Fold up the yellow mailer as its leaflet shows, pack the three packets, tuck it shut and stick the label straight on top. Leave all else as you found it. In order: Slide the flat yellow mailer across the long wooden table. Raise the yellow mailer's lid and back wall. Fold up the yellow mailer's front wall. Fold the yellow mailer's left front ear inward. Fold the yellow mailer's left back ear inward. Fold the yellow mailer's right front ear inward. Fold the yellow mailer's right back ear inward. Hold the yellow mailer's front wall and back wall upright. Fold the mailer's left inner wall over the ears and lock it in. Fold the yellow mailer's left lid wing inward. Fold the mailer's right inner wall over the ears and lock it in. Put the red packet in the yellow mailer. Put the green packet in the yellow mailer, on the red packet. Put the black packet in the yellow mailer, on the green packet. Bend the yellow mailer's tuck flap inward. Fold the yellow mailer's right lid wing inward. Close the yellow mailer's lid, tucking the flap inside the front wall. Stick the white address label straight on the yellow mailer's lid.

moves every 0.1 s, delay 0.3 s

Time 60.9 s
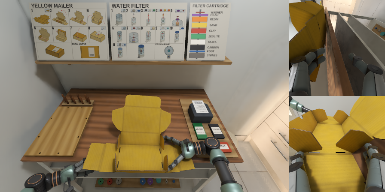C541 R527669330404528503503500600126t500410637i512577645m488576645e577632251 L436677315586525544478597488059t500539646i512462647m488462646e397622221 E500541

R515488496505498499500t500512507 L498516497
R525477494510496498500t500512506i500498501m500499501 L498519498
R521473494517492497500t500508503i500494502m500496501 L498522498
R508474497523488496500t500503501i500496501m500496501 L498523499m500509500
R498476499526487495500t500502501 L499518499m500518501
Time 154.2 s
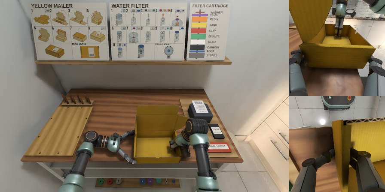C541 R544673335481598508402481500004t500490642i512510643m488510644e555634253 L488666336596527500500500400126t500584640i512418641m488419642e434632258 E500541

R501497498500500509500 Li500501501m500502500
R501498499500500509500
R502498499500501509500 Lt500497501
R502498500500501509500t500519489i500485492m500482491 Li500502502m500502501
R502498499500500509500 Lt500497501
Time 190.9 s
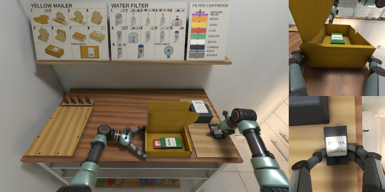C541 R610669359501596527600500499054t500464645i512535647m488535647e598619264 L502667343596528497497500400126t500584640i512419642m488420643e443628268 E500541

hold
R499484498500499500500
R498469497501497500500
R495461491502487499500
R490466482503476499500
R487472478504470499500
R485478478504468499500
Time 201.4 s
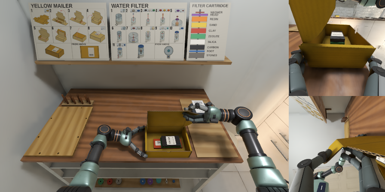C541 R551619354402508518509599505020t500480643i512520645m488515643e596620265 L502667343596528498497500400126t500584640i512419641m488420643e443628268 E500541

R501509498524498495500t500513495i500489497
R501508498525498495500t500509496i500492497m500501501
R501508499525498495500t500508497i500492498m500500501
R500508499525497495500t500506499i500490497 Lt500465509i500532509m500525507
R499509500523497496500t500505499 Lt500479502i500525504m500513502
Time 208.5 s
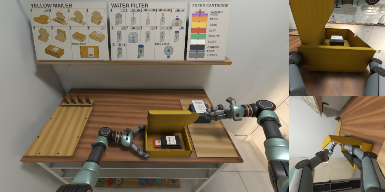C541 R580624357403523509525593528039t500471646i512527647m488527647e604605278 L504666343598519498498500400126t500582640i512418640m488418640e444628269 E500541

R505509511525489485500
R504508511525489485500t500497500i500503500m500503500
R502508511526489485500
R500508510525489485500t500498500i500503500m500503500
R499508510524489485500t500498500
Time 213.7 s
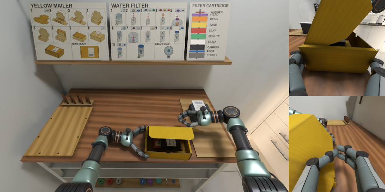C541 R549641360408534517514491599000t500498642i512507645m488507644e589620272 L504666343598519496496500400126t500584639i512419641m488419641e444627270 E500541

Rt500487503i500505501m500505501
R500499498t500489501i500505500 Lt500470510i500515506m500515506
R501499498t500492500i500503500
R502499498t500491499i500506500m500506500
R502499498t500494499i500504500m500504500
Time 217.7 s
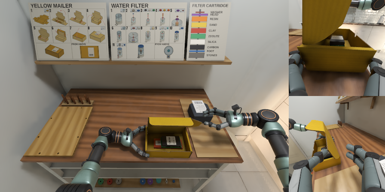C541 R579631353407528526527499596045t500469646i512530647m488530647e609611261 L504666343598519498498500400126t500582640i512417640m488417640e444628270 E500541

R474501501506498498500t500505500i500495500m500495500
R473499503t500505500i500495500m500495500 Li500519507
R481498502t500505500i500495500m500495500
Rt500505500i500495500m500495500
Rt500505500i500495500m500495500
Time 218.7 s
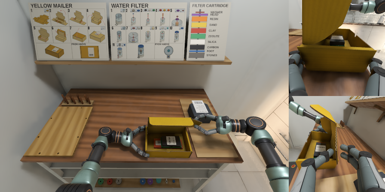C541 R568638351408528528519469593014t500484646i512515647m488515647e605617257 L504666343598519498498500400126t500582640i512417640m488417640e444628270 E500541

Rt500505500i500495500m500495500
Rt500505500i500494500m500495500
Rt500503499i500497499m500498499
Rt500507496i500494497m500495497
R498499499t500512493i500491495m500491495
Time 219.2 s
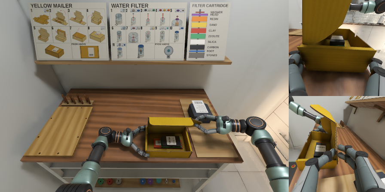C541 R568638351408528528519469593001t500491646i512509647m488509647e605617257 L504666343598519498498500400126t500582640i512417640m488417640e444628270 E500541

Rt500513493i500490495
R499499499500501500500i500489495m500490496
R498499498497506502500
R497499496495513503500
R496498495493516504500
R495498495493517504500
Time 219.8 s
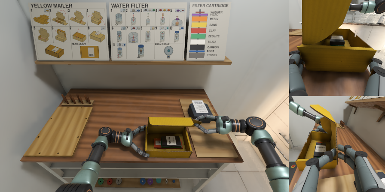C541 R568638351408527528520469593000t500493645i512508647m488508646e605617256 L504666343598519498498500400126t500582640i512417640m488417640e444628270 E500541

R494497497493517504500
R494497497493517504500
R493497497493517503500
R493498498492517503500i500492497m500487495
R492497499492517502500
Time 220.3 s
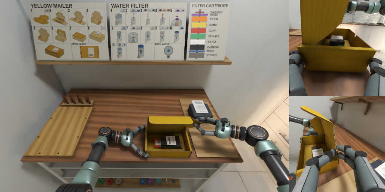C541 R567637351417527549545482587000t500493645i512507646m488509647e610617243 L504666343598519498498500400126t500582640i512417640m488417640e444628270 E500541

R491496499492517502500
R490496500491517501500
R490496501491517500500
R490495502491517500500t500511495m500486493
R490495503491517500500 Lt500474509i500521508m500519507
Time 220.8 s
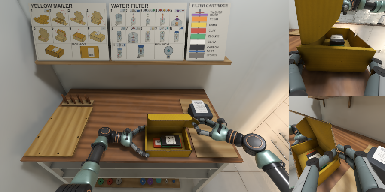C541 R565637351431530566567494574000t500493645i512507646m488510647e612616232 L504666344598519498498500400126t500582640i512417640m488417640e443628270 E500541

R490495504490516499500
R491495506489516498500
R492496507489516497500
R491496508489517497500
R491496508489517496500
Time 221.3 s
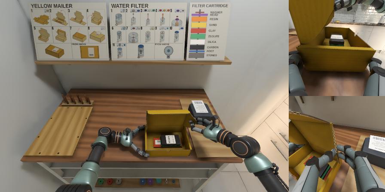C541 R561635352452541578586504551000t500493645i512507646m488509647e605621230 L504666344598519499499500400126t500581640i512417639m488417640e443628270 E500541

R491496507489516496500
R493497505492510498500
hold
hold
hold
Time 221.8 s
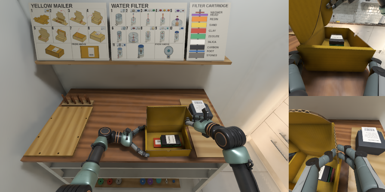C541 R558633356479558579597506522000t500493645i512507646m488509647e581633238 L504666344598519499499500400126t500582640i512417639m488417640e444628269 E500541

hold
hold
R493500501499507497500
R487500503499513495500 Lt500475508i500522509
R487499502499510496500
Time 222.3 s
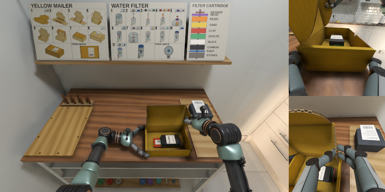C541 R557633356482560578598507518000t500493645i512507646m488509647e576634241 L504666344598519499499500400126t500581640i512417639m488417640e444628269 E500541

R494499500500502498500t500508496i500492497m500490496
R505502496504493501500t500503499i500497499m500497499
R512504492507484504500t500499500i500501500m500501500
R515504490509479505500m500502500
R515503490510477505500t500498500i500502500m500503500
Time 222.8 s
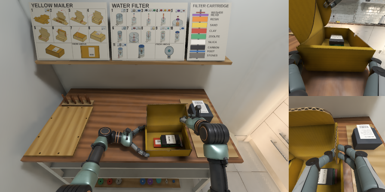C541 R555633357494561579600502506000t500493645i512508647m488508646e559636241 L504666344598519499499500400126t500581641i512416639m488417640e445628269 E500541

R514502490510478504500t500500499i500499500m500500499
R514502490509480503500t500495500i500504500m500504500
R514502490508482502500t500491500i500509499m500509500
R516502489506483502500t500493500i500506499m500507500
R519501486505484501500t500491500i500507500m500508500
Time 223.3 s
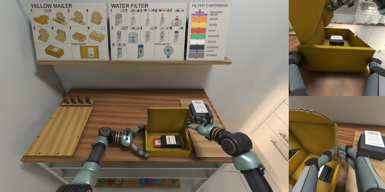C541 R560635353463547580592505539003t500491645i512511647m488511647e598626231 L504666343598519499499500400126t500581640i512416640m488417640e443628269 E500541

R521500484504485499500m500504500 Lt500476508i500523509m500520508
R522501490503483497500t500492500i500507500m500506500
R519501504502480494500
R515501516501478491500t500493500i500508500m500507500
R511502521501478490500m500505500
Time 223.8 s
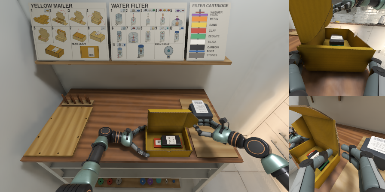C541 R569636347441539570577501564023t500480645i512519647m488521647e620607228 L504666343598519498498500400126t500581640i512416640m488417640e444628270 E500541

R507503524500478489500t500493500i500507500m500507500
R501504527500478489500i500505500
R496504529500479489500t500493500i500507500m500507500
R493505531500479489500t500494500
R493503523500484492500i500504500
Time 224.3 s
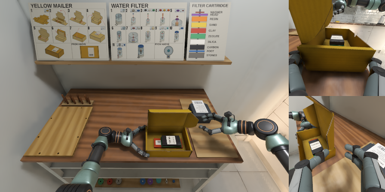C541 R577638354425548546548490587041t500471645i512529647m488529647e614612247 L504666343598519498498500400126t500582640i512417640m488417640e444628270 E500541

R495500511500492495500
hold
hold
hold
hold
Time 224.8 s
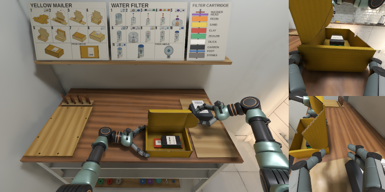C541 R575640365422558523518485597055t500463645i512535647m488535647e600611274 L504666343598519498498500400126t500582640i512417640m488417640e444628269 E500541

R491498493500500501500
R483498488500499502500 Lt500477508i500523508m500520507
R480499483502496504500
R481501483504493507500
R481503486504493511500
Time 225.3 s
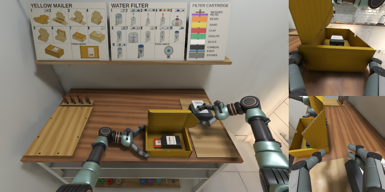C541 R574640365422559523518485597056t500463645i512536647m488535647e600612274 L504666343598519498498500400126t500582640i512417640m488417640e444628269 E500541

R480503491502495514500
R480501496497499513500
R483499501493502511500
R488498502494502507500t500499501
hold
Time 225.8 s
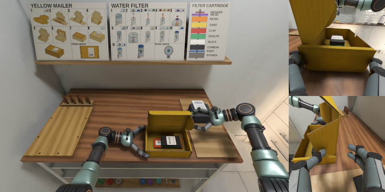C541 R564641358413546518512483598055t500463645i512536647m488535647e598616269 L504666343598519498498500400126t500583640i512418640m488418641e444628269 E500541

hold
hold
hold
R489497499500501501500t500503500i500498500m500498500
R480497499499501502500t500507498i500495499m500495499
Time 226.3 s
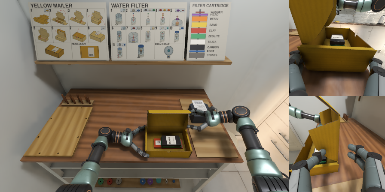C541 R560641359409538517515491599056t500463646i512536647m488535647e595617271 L504666343598519498498500400126t500583640i512418640m488418641e444628269 E500541

R477498499500501503500t500513497i500491498m500491498
R481500499t500512497i500490498m500490498
R486500500t500513497i500489498m500489498
R490500501501500501500t500504500i500496500m500496500
R494499502t500499502i500499501m500499501
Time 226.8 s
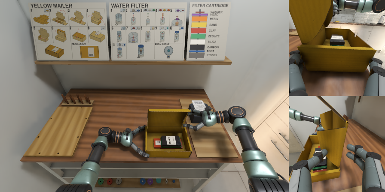C541 R555640359408536517515492598048t500467645i512533646m488532646e592619270 L504666343598519498498500400126t500583640i512418640m488418641e444628269 E500541

R495499502t500498502i500499501m500499501
hold
Rt500501500i500498500
Rt500502500i500498500m500498500
hold
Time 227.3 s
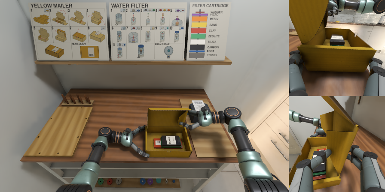C541 R550641360408534518516491598029t500478643i512524645m488524645e590620271 L504666343598519499499500400126t500583640i512418640m488418641e444628269 E500541

Rt500502500
Rt500502500i500498500m500498500
hold
Rt500502500
Rt500502500i500498500m500499500
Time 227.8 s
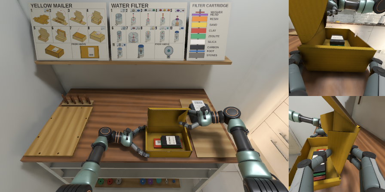C541 R550641360408534518516491598025t500479644i512521645m488521645e590620271 L504666343598519499499500400126t500583640i512418640m488418641e444628269 E500541

hold
Rt500503500m500499500
Ri500498500m500499500
Rt500504499i500497499m500498500
Rt500505499i500495499m500497500
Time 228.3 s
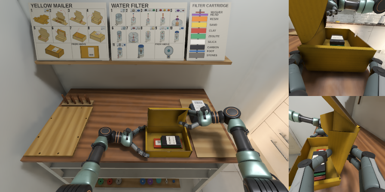C541 R550641360408534518516491598023t500480644i512520646m488519645e590620271 L504666343598519499499500400126t500583640i512418640m488418641e444628269 E500541

Rt500505499m500496500
Rt500506498i500494499m500496499
Rt500507498i500494499m500495499
R500499499t500508498i500493499m500495499
R501499499t500508498m500494499
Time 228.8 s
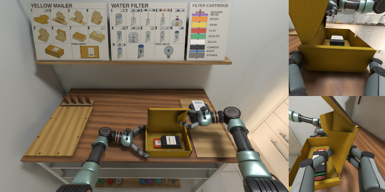C541 R550641360408534518516491598019t500482644i512519645m488517646e590620271 L504666343598519499499500400126t500583640i512418640m488418641e444628269 E500541

R502499499t500505498m500496499
R503499498t500500499i500500499m500500499
R505499498t500498500i500501500m500501500
R507499498t500497500i500503500m500502500
R509499498t500499500i500501500
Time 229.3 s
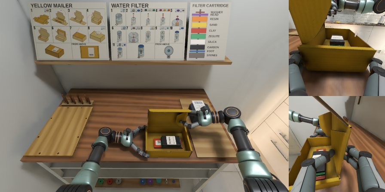C541 R550641360408534518516491598009t500487643i512514645m488513645e590620271 L504666343598519498498500400126t500583640i512418640m488418641e444628269 E500541

R512499497t500499500i500502500m500502500
R515499496t500497500i500504500m500505500
R518499496t500485501i500515501m500516501
R521499496t500491501i500509501m500510501
R524499496t500484501i500512501m500512501
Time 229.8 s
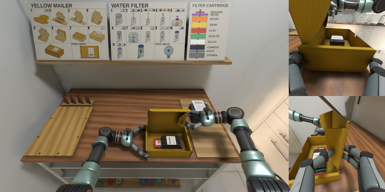C541 R553641360408534518516491598016t500483644i512517645m488515645e592619270 L504666343598519498498500400126t500583640i512418640m488418641e444628269 E500541

R523497497498501500500t500494500i500504500m500504500
R518488499490504503500t500491500i500509500m500509500
R512478501481507506500t500497500i500504500m500505500
R506473501476509508500t500494500i500507500m500507500
R503471500474510509500t500497500
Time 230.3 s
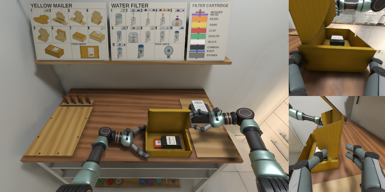C541 R565641358408534518517492598047t500466645i512531647m488530646e598615270 L504666343598519498498500400126t500583640i512418640m488418641e444628269 E500541

R500472499474510509500t500495500i500505500m500505500
R496472498475509508500i500504500m500504500
R493472498475509508500t500496500i500504500m500504500
R492473498476509508500
R494482498484506506500
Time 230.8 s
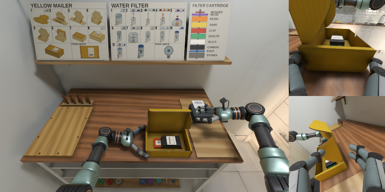C541 R569630359407530520528529591060t500461645i512538647m488538646e602612270 L504666343598519498498500400126t500583640i512418640m488418641e444628269 E500541

hold
hold
hold
hold
R491499505495501501500
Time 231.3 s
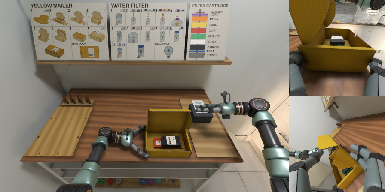C541 R567619359406526522534562571068t500457645i512542647m488542646e604612268 L504666343598519498498500400126t500583640i512418640m488418641e444628269 E500541

R482498510491502502500
R472498509493502502500
R468498503497501500500t500501500i500499500
R467499499499500500500
R469499496501500500500m500499500
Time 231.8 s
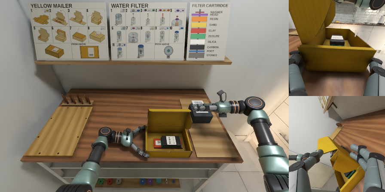C541 R562618361406526521533568565069t500457645i512542647m488542646e601613271 L504666343598519498498500400126t500583640i512418640m488418641e444628269 E500541

R479501489509498498500t500505500i500497500m500496500
R491503481518495496500t500501500i500499500m500499500
R498505476523494495500t500504500i500496500m500497500
R500506475523493495500t500500501i500499500m500500501
R499509475524493494500m500500501
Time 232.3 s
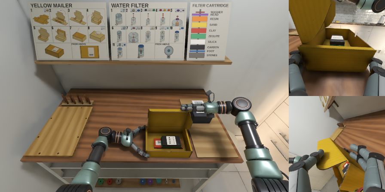C541 R549619359406526522533563570064t500459645i512541647m488540646e595618270 L504666343598519498498500400126t500583640i512418640m488418641e444628269 E500541

R499512475524493495500m500499500
R499514476524494495500m500499500
R499515478523494495500
R499517481524493494500t500506499i500496499m500496499
R499518486524493494500t500513498i500490499m500491499
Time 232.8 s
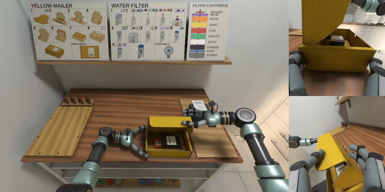C541 R549624347406526521528526592064t500459646i512539647m488539647e600621257 L504666343598519498498500400126t500583640i512418640m488418641e444628269 E500541

R500516494521494495500t500522495i500483497m500484497
R500515500517495496500t500525493i500481496m500481496
R500513503515496496500t500525492i500481496m500479495
R500513502515497494500t500517495i500489498m500482496
R500514496516500491500t500511498i500492500m500485498
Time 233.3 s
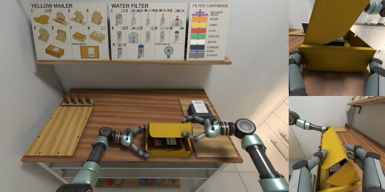C541 R548632341406525522519486597041t500471644i512527645m488531646e601622249 L504666344598519498498500400126t500583640i512418640m488418641e444628270 E500541

R500516489518504487500t500504501i500498502m500492500
R500518485519507486500t500499502i500502502m500497501
R500520484519508486500t500496502i500505502m500499501
R499521486519509486500t500495501i500505501m500500501
R498520488519510487500t500496501i500505501m500500499
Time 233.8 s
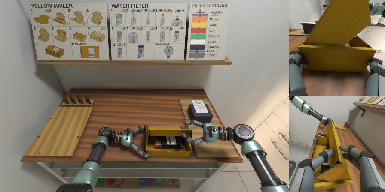C541 R548637340409530528514459590018t500483642i512514643m488521645e602623244 L504666344598519498498500400126t500583640i512418640m488418641e444628270 E500541

R498520490519512488500t500497501i500504501m500500499
R499520491518512490500t500498501i500504501
R499513494512508493500m500499500
R500506498t500499500
Ri500502500
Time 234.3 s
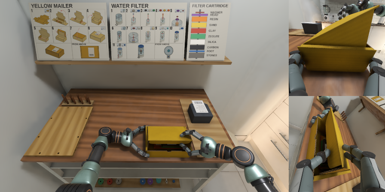C541 R548648333425536555513426566032t500475645i512521646m488526646e603622224 L504666344598519498498500400126t500583640i512418640m488418641e444628270 E500541

hold
R500501501499500501500
R500500500494498505500
R499498499489495508500m500498499
R499497499485493510500m500499500
R498496499484493511500i500501500m500501500
